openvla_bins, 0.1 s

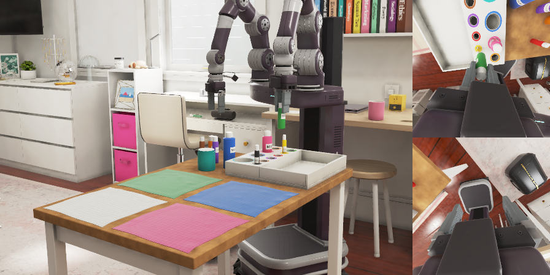R 44 -128 2254, 2 98 19, -40 -17 90, 94. L 273 -103 1837, 0 98 18, -55 -15 82, 26. Base. Camera 465, -2 -98 -19

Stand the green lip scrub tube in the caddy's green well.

128 128 128 128 128 128 255 138 133 137 128 128 128 66 128 128 128
